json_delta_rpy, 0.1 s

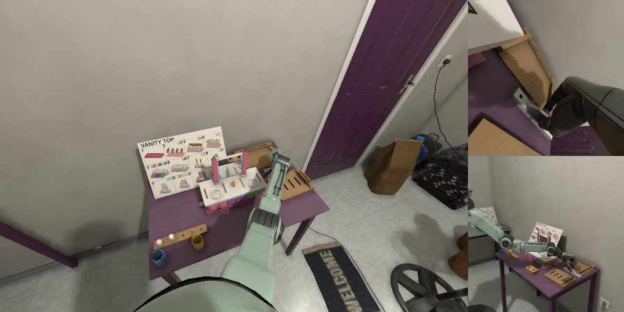R 675 -568 34, 5 -50 -86, 98 -12 13, 0, tips 20 45 148, 22 67 150, 8 52 87, -14 48 77. Base. Head -23 43. Camera 106 -33 805, 67 -29 -69, -40 -92 0

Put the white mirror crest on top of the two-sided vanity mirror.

{"arm": {"middle": {"middle_x": -0.1, "middle_y": 0.1, "middle_z": -1.7}, "ring": {"ring_x": 0.0, "ring_y": 0.1, "ring_z": -2.0}}}
